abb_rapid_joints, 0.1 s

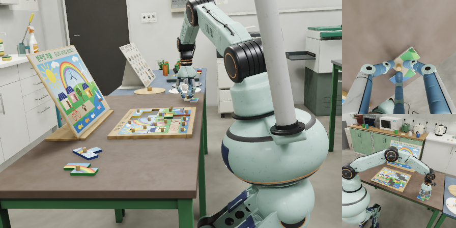R joints 71 55 63 11 59 91, 186 -618 27, 0 -1 -100, -98 -22 0, 23, tips 0 -20 147, 17 9 146, -17 10 147. Torso joints 195. Base. Camera 96 1158 402, 10 -96 -26, -99 -9 -6
MoveAbsJ [70.7,54.9,62.6,11.5,59.0,91.0], vmax, fine, tool0;
g_MoveTo 23.1;
Set_thumb [0.0,-19.6,146.9];
Set_index [16.8,9.4,146.4];
Set_middle [-17.0,10.1,146.8];
Set_torso [195.0];
Set_base [0.0,0.0,0.0];

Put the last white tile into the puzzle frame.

g_MoveTo 15.5;
Set_thumb [0.0,-13.6,146.9];
Set_index [12.8,7.4,146.4];
Set_middle [-12.0,7.1,146.8];
Set_base [0.0,-0.2,0.0];
